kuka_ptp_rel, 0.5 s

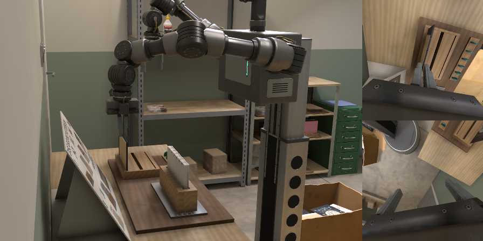R joints 137 32 -114 122 -71 34 -127, 431 -219 336, 0 0 -100, 82 57 0, 110. L joints 103 -1 -125 55 -68 30 -128, 650 106 152, 0 0 -100, -100 10 0, 6. Torso joints 780. Base. Camera 1042 1605 578, -37 -90 -24, -93 38 1

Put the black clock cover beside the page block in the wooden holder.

R: PTP_REL {A1 0.06, A2 0.09, A3 0.04, A4 0.16, A5 0.01, A6 0.00, A7 0.09}
L: PTP_REL {A1 1.32, A2 -0.04, A3 0.11, A4 0.20, A5 -0.80, A6 0.95, A7 -0.19}
L: GRIP(0.0)
